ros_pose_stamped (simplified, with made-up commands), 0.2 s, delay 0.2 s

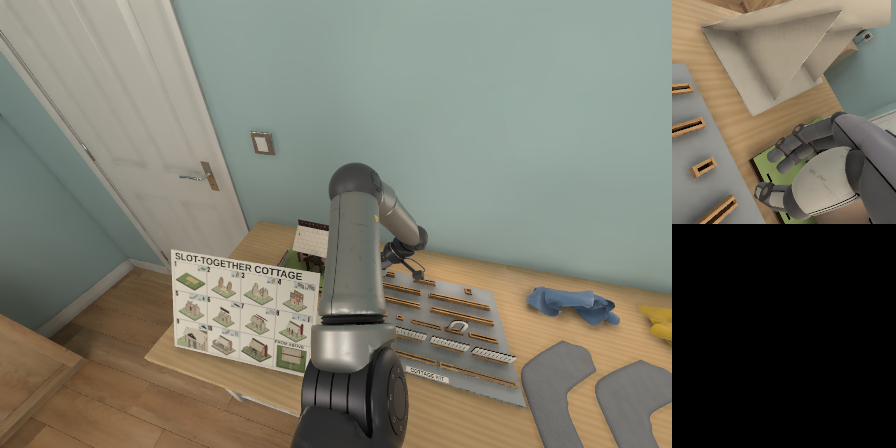R 76 -517 123, 2 0 -100, 95 32 2, 18, tips 12 24 105, 20 55 105, 5 55 105, -8 34 55. Base. Head -75 40. Camera 70 -85 711, 21 -74 -64, -96 -27 0
pose: {position: {x: 0.0764, y: -0.5170, z: 0.1226}, orientation: {x: 0.582, y: 0.813, z: 0.005, w: 0.009}}
gripper: {position: 0.0184}
thumb: {thumb_x: 0.0125, thumb_y: 0.0239, thumb_z: 0.1045}
index: {index_x: 0.0199, index_y: 0.0550, index_z: 0.1053}
middle: {middle_x: 0.0050, middle_y: 0.0549, middle_z: 0.1051}
ring: {ring_x: -0.0082, ring_y: 0.0339, ring_z: 0.0551}
base: {forward: 0.0000, left: 0.0000, turn_left: 0.000}
head: {pan: -1.301, tilt: 0.698}

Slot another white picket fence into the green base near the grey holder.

pose: {position: {x: 0.0769, y: -0.5171, z: 0.1224}, orientation: {x: 0.582, y: 0.813, z: 0.004, w: 0.008}}
gripper: {position: 0.0185}
thumb: {thumb_x: 0.0124, thumb_y: 0.0237, thumb_z: 0.1045}
index: {index_x: 0.0198, index_y: 0.0548, index_z: 0.1053}
middle: {middle_x: 0.0044, middle_y: 0.0545, middle_z: 0.1051}
ring: {ring_x: -0.0082, ring_y: 0.0339, ring_z: 0.0552}
base: {forward: -0.0808, left: 0.0001, turn_left: -0.002}
head: {pan: -1.299, tilt: 0.699}
